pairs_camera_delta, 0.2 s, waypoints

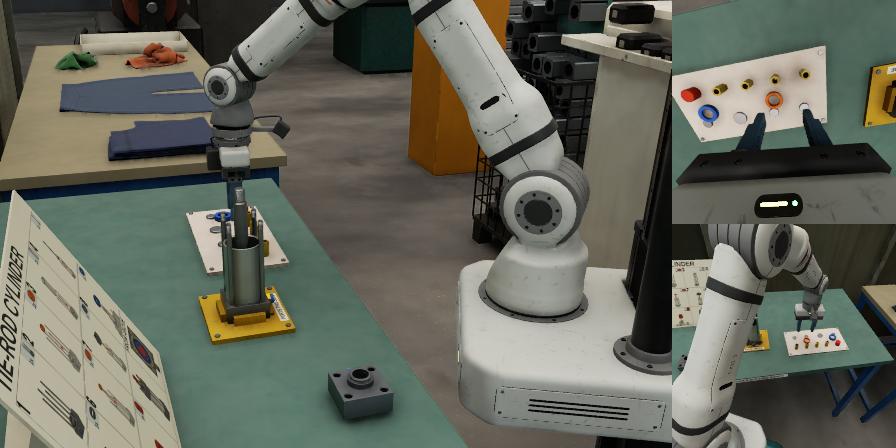R -181 -29 1314, -1 93 38, 22 37 -90, 51. Base. Camera 573, 1 -92 -39

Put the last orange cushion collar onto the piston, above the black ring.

position x=-3 y=+18 z=+25 rotation rx=+0.3 ry=-0.1 rz=+0.2 | base forward=+1 left=+0 turn_left=+0.0
